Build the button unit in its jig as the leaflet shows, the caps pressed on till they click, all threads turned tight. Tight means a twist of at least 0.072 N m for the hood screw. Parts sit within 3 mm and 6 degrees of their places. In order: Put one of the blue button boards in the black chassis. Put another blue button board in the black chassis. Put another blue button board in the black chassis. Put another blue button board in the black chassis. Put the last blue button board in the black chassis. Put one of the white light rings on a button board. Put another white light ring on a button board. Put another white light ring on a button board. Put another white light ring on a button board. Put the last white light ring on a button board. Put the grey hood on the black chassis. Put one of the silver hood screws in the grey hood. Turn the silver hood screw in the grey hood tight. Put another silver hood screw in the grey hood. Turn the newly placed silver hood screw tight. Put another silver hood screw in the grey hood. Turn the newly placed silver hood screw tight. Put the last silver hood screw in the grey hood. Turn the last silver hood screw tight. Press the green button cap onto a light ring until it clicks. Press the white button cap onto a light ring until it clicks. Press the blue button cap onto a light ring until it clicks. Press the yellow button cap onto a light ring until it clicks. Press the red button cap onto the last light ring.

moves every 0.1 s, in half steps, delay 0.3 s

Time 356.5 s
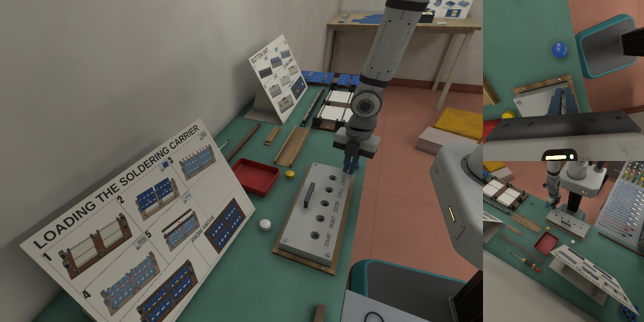C538 R573633401500600501580501441007e591484390

R498500501501536502500
hold
R498500501500502500500
hold
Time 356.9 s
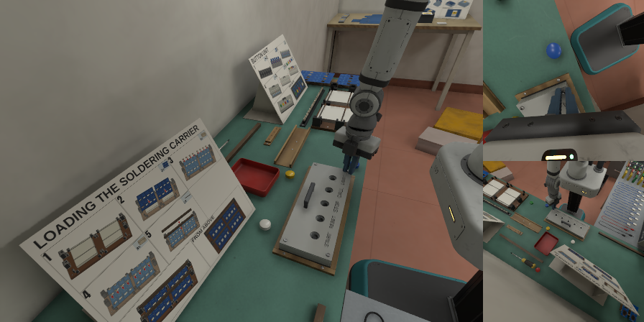C538 R573633401500600500568501426007e591484390

hold
R498500501500500500511
hold
hold
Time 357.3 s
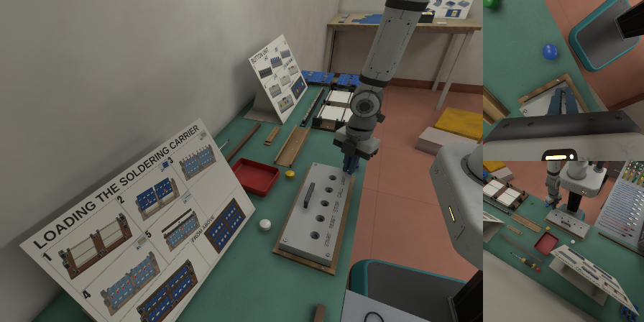C538 R573633401500600501563501423007e591484390

hold
R502498499
R502482499
R502468503500498500526
R504470512500486500500
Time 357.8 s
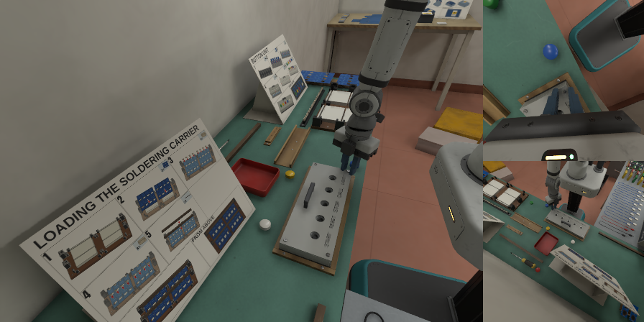C538 R572634401500600501563501423018e591484390

R508482521500474500500
R508492529500468500500
R510498532500464500500
R510500532500462500500
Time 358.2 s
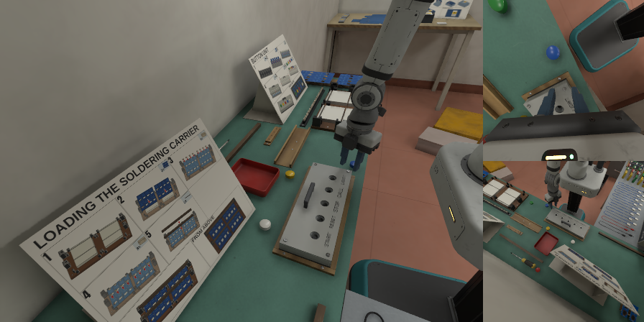C538 R573628402499600501567501426036e596481388

R509500533500462500500
R509500533500462500500
R510500532502464499500
R510498532502464499500
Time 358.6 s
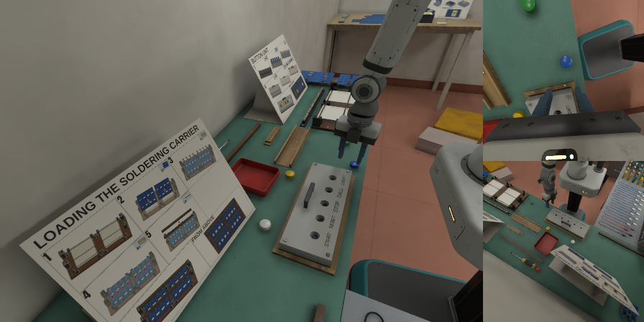C538 R575628409499600500584501446044e599480392

R510498532500462500500
R511500534500462500500
R510500535500462500500
R509500533500464497500
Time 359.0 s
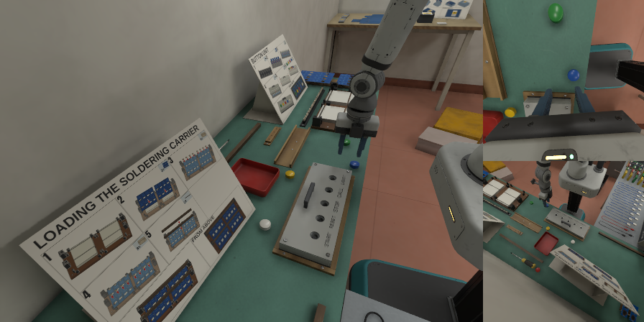C538 R577627416499600500596501471044e601481396

R510500532500464497500
R510500532500462500500
R511500534500462500500
R510500532500464500500
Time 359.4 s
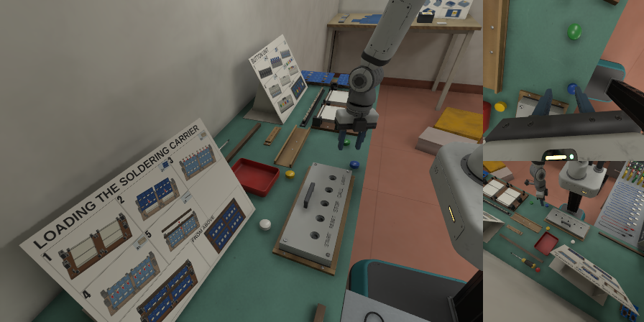C538 R579627423499600500600501500044e603482400

R509498533502464499500
R509498533502462499500
R510500532500462500500
R510500532500464500500
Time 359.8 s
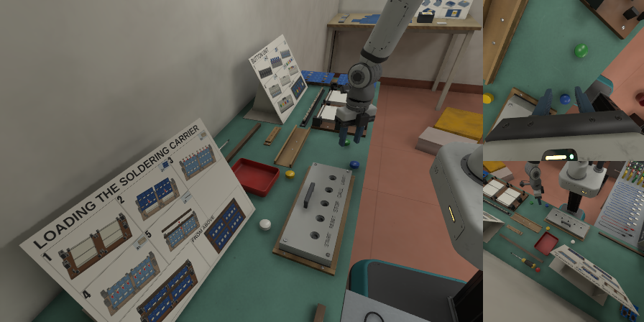C538 R581628430500600499596501528044e605483404

R511500534502464499500
R511500534502462499500
R510500532500462500500
R510500532500464500500
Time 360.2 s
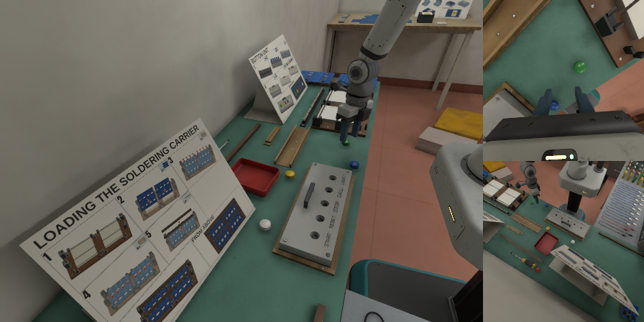C538 R583627438500600500584500554044e607484407

R509500533500464500500
R508502529500466500500
R507504524502470499500
R505512518502476499500
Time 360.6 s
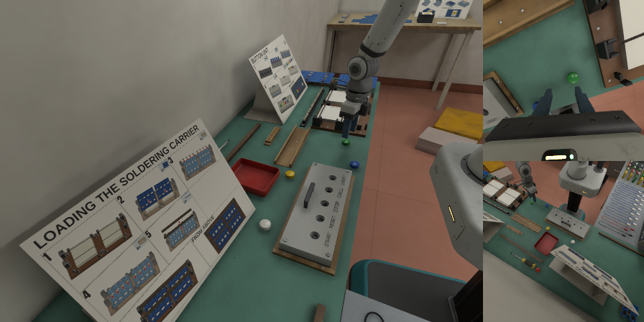C538 R586627445500600500566500575044e609485411

R505520514500486500500
R504524509500494500500
R501520504
R500512500
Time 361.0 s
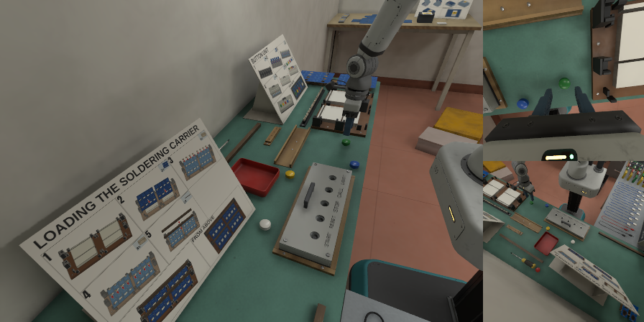C538 R587629450500600500547500589044e609487414

hold
hold
hold
hold
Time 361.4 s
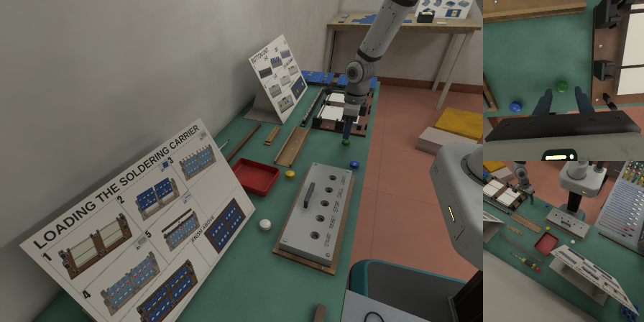C538 R588633451500600500544500590044e608490417

R500510497
R499520496
R498528494
R499530496
R500522497
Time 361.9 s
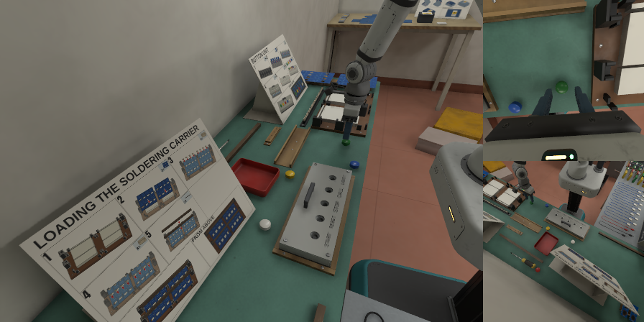C538 R588634451500600500544500590044e608490418

R500514500
hold
hold
R500500500500500500474
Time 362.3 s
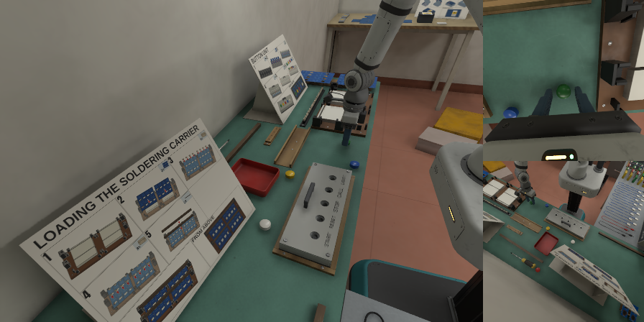C538 R588640450500600500544500590044e605494421

hold
hold
hold
hold
hold
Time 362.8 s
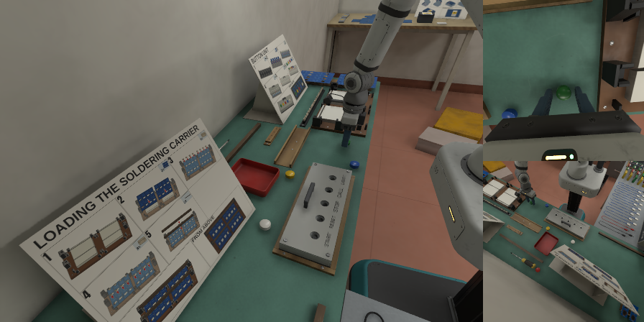C538 R587641450500600500544500590044e605495422

hold
hold
R500482500
R499464498
R495440486
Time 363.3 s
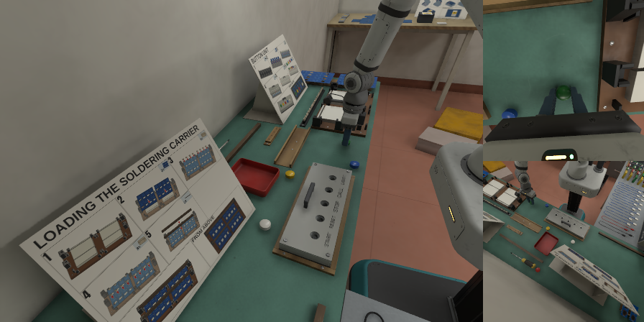C538 R587641450500600500544500590028e605495422

R488428472
R473436448
R463456426
R456478413
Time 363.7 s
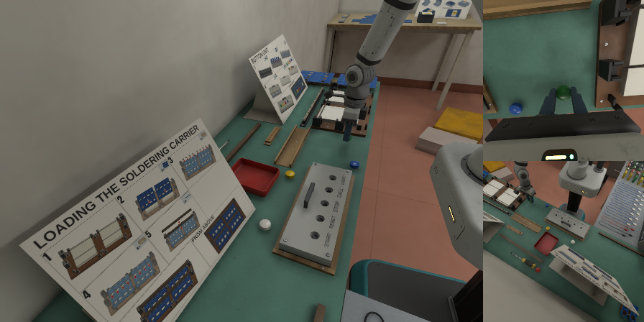C538 R587633449500600500544500590028e607490416

R453492409
R452500407
R452500407
R453500406
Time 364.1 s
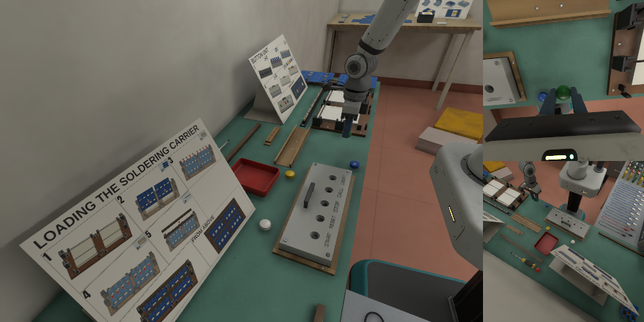C538 R580623435501600501544499590028e607481402

R453500406
R450502405
R450502405
R452500407
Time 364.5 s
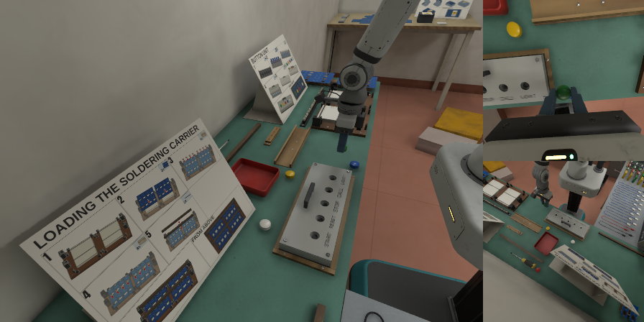C538 R569623414501600501544499590028e600479391

R452500407
R452500407
R450500405
R450500405
